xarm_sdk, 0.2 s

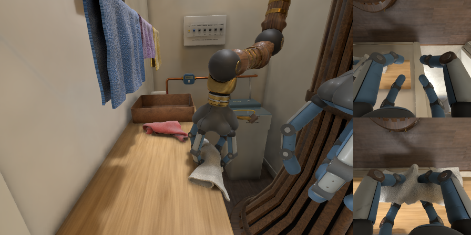R 451 153 875, 11 0 -99, 70 71 8, 49, tips 0 -35 176, 33 -1 175, 0 34 175, -38 1 175. L 317 409 1004, 31 0 -95, -67 71 -22, 59, tips 0 40 179, 40 0 179, 0 -39 179, -39 0 179. Base. Camera 534 632 1202, 3 -93 -36, -100 -2 -3
right.set_servo_cartesian([451.2, 152.8, 874.9, 175.6, 4.6, 134.8])
right.set_gripper_position(215)
right.move_thumb(0.0, -35.1, 175.7)
right.move_index(33.3, -0.8, 174.8)
right.move_middle(-0.4, 33.9, 175.2)
right.move_ring(-37.8, 0.5, 175.2)
left.set_servo_cartesian([317.2, 408.7, 1003.7, -167.2, 12.4, -133.5])
left.set_gripper_position(259)
left.move_thumb(0.0, 39.6, 179.1)
left.move_index(39.6, -0.1, 178.8)
left.move_middle(0.0, -39.4, 178.8)
left.move_ring(-39.5, 0.1, 178.9)
base.move(0.0, 0.0, 0.0)

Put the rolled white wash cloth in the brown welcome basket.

right.set_servo_cartesian([450.3, 152.3, 875.1, 175.6, 4.6, 134.8])
right.set_gripper_position(136)
right.move_thumb(0.0, -30.1, 174.7)
right.move_index(28.0, 0.2, 173.1)
right.move_middle(-0.4, 26.9, 173.3)
right.move_ring(-31.8, -0.5, 174.2)
left.set_servo_cartesian([317.3, 408.7, 1003.6, -167.2, 12.4, -133.5])
left.set_gripper_position(260)
left.move_thumb(0.0, 39.8, 179.2)
left.move_index(39.9, -0.1, 178.9)
left.move_middle(-0.1, -39.8, 179.0)
left.move_ring(-39.9, 0.1, 178.9)
base.move(-0.1, 0.0, 0.0)
